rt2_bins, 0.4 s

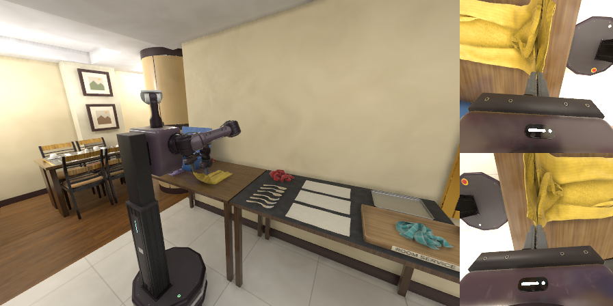R 402 -66 130, 16 14 -98, 99 1 16, 2. L 406 84 130, 16 -13 -98, -99 0 -16, 2. Base. Camera -582 -960 656, 80 54 -26, 55 -83 -3

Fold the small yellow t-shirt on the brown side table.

0 157 127 156 128 145 128 255 158 127 156 127 145 128 255 128 128 128
